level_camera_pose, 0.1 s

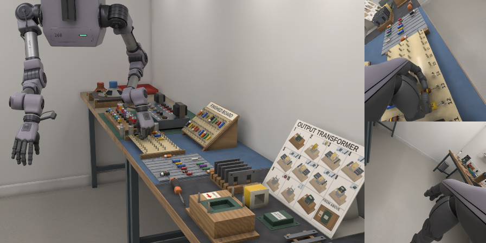R -594 615 1671, -1 100 0, -3 0 -100, 96, tips 15 -12 123, 26 105 124, 5 106 125, -16 106 122, -40 102 103. L -204 689 2154, -16 97 18, -52 -24 82, 0, tips 15 -35 108, 22 -55 108, 5 -45 63, -12 -43 56, -28 -40 51. Base. Camera 1516, 0 27 96, 100 -1 0
R351654668499600500497500400096t500500500i500500500m500500500r500500500l500500500 L449672788484597518448476582000t500500500i500500500m500500500r500500500l500500500 B500500500

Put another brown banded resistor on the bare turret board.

L449672788484597518448476582004t500503499i500495501
